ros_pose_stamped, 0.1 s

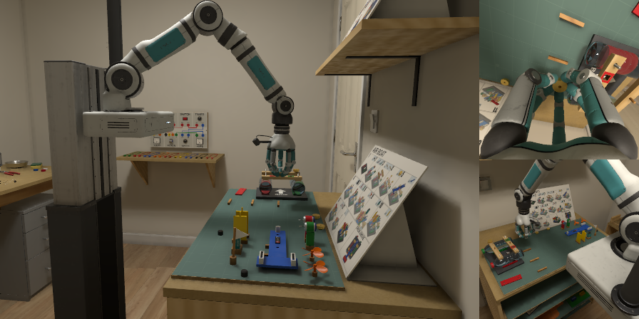R 597 158 997, -1 -1 -100, 58 82 -1, 19, tips 0 -17 146, 18 -6 147, 11 15 147, -10 14 146, -15 -5 147. Base. Camera 601 -1149 1245, -12 98 -15, 99 12 1
pose: {position: {x: 0.5971, y: 0.1583, z: 0.9969}, orientation: {x: -0.304, y: -0.953, z: 0.004, w: 0.004}}
gripper: {position: 0.0192}
thumb: {thumb_x: 0.0000, thumb_y: -0.0170, thumb_z: 0.1462}
index: {index_x: 0.0176, index_y: -0.0058, index_z: 0.1465}
middle: {middle_x: 0.0113, middle_y: 0.0147, middle_z: 0.1467}
ring: {ring_x: -0.0104, ring_y: 0.0139, ring_z: 0.1461}
little: {little_x: -0.0154, little_y: -0.0049, little_z: 0.1465}
base: {forward: 0.0000, left: 0.0000, turn_left: 0.000}

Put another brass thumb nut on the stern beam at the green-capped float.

pose: {position: {x: 0.6085, y: 0.1737, z: 1.0012}, orientation: {x: -0.123, y: -0.992, z: 0.003, w: 0.004}}
gripper: {position: 0.0046}
thumb: {thumb_x: 0.0000, thumb_y: -0.0061, thumb_z: 0.1407}
index: {index_x: 0.0017, index_y: -0.0024, index_z: 0.1375}
middle: {middle_x: 0.0009, middle_y: 0.0019, middle_z: 0.1378}
ring: {ring_x: -0.0012, ring_y: 0.0023, ring_z: 0.1379}
little: {little_x: -0.0004, little_y: 0.0000, little_z: 0.1376}
base: {forward: -0.0001, left: -0.0001, turn_left: 0.000}
